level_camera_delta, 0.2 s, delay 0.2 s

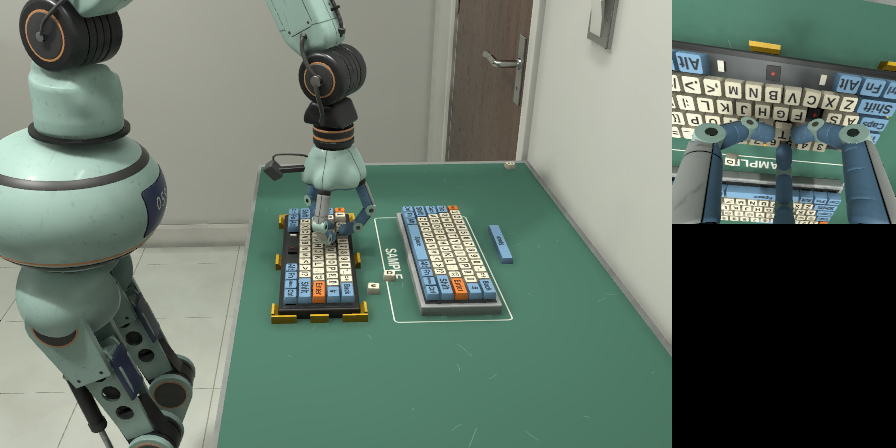R -4 498 991, 1 100 0, 35 -1 94, 17, tips 0 -19 133, 14 9 133, -12 7 132. Base. Camera 540, 0 43 90, 100 0 0

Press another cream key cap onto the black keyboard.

R500503500500500500499t500500500i501500500m499500500 B500500500
